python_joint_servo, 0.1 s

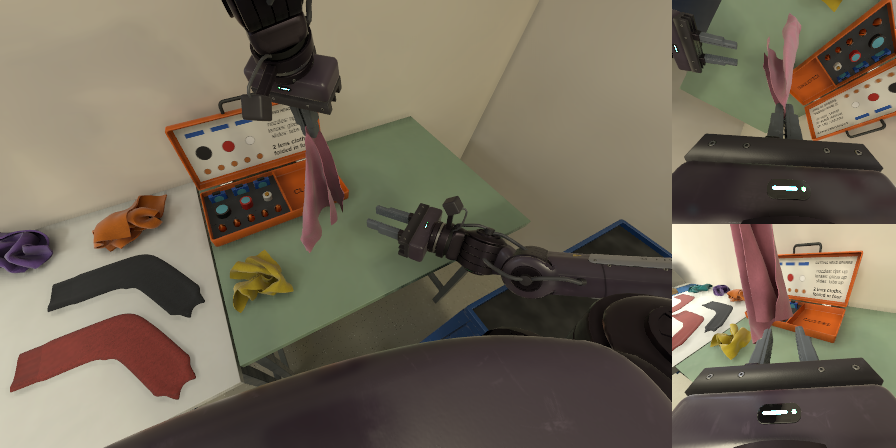R joints 72 97 -122 133 23 10 -123, 424 -201 190, 73 65 -20, 66 -75 0, 32. L joints 131 7 -101 88 -71 27 140, 496 -84 386, 27 -20 -94, 60 80 0, 2. Torso joints 738. Base. Head -16 54. Camera 124 -23 639, 56 -16 -81, -27 -96 0
right.servo_j([1.248, 1.701, -2.133, 2.313, 0.410, 0.179, -2.149])
right.gripper.move(0.032)
left.servo_j([2.290, 0.127, -1.760, 1.527, -1.234, 0.464, 2.437])
left.gripper.move(0.002)
torso.move(0.738)
base.move(0.000, 0.000, 0.000)
head.move(-0.278, 0.949)

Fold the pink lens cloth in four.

right.servo_j([1.242, 1.664, -2.152, 2.321, 0.470, 0.123, -2.158])
left.servo_j([2.290, 0.090, -1.749, 1.502, -1.285, 0.438, 2.571])
left.gripper.move(0.000)
head.move(-0.280, 0.949)
